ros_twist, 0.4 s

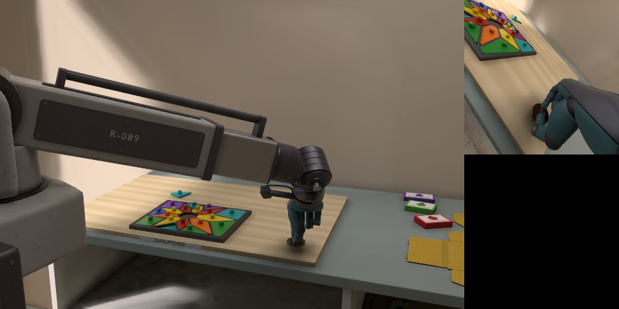R 578 -271 27, 0 0 -100, 88 47 0, 0, tips 17 34 104, 19 57 103, 7 33 78, -8 30 70, -17 30 62. Base. Camera -396 -684 489, 83 49 -24, 51 -86 0

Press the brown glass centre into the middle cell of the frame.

twist: {linear: {x: 0.004, y: 0.041, z: 0.041}, angular: {x: 0.00, y: 0.00, z: -0.23}}
gripper: {position: 0.000}
thumb: {thumb_x: 0.000, thumb_y: 0.000, thumb_z: 0.000}
index: {index_x: 0.000, index_y: 0.000, index_z: 0.000}
middle: {middle_x: 0.000, middle_y: 0.000, middle_z: 0.000}
ring: {ring_x: 0.000, ring_y: 0.000, ring_z: 0.000}
little: {little_x: 0.000, little_y: 0.000, little_z: 0.000}
cmd_vel: {linear: {x: 0.000, y: 0.000}, angular: {z: 0.000}}
